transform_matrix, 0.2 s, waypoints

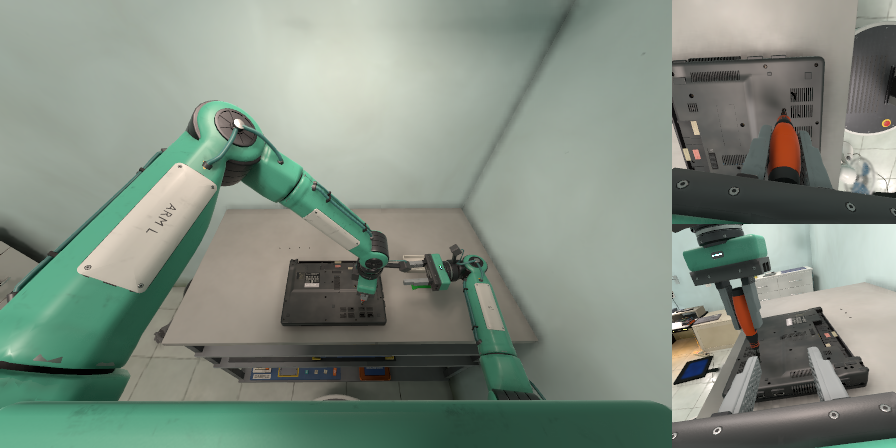R 526 -229 118, -1 99 -12, 100 1 0, 50. L 463 -91 121, 0 0 -100, -98 21 0, 26. Base. Head 0 46. Camera 136 -2 758, 69 0 -72, 0 -100 0
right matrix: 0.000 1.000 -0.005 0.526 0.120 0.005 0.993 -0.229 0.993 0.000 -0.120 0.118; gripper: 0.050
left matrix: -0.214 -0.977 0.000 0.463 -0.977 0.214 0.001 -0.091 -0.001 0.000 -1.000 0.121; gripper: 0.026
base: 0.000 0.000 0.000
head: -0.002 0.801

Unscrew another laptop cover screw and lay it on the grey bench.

right matrix: -0.001 1.000 -0.005 0.526 0.120 0.005 0.993 -0.229 0.993 0.000 -0.120 0.118
left matrix: -0.585 -0.811 -0.001 0.463 -0.811 0.585 0.002 -0.091 -0.001 0.002 -1.000 0.122; gripper: 0.000
